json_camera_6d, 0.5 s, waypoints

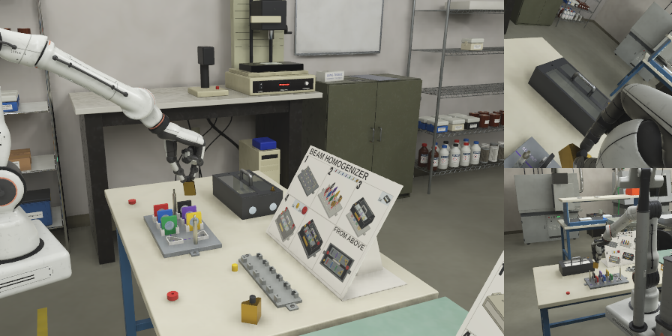R -202 23 1534, 7 94 34, 81 -25 54, 0, tips 21 52 176, 23 82 177, 10 64 89, -15 61 79, -31 59 73. Camera 625, 0 -96 -29
{"arm": {"position": [-0.202, 0.023, 1.534], "rotation": [-0.588, -0.234, 0.774, 0.806, -0.252, 0.536], "gripper": 0.000, "thumb": [0.021, 0.052, 0.176], "index": [0.023, 0.082, 0.177], "middle": [0.010, 0.064, 0.089], "ring": [-0.015, 0.061, 0.079], "little": [-0.031, 0.059, 0.073]}}

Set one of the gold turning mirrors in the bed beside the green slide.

{"arm": {"position": [-0.221, 0.091, 1.397], "rotation": [-0.884, -0.133, 0.448, 0.464, -0.374, 0.803], "gripper": 0.000, "thumb": [0.022, 0.062, 0.173], "index": [0.024, 0.072, 0.174], "middle": [0.010, 0.064, 0.089], "ring": [-0.015, 0.061, 0.079], "little": [-0.030, 0.059, 0.073]}}
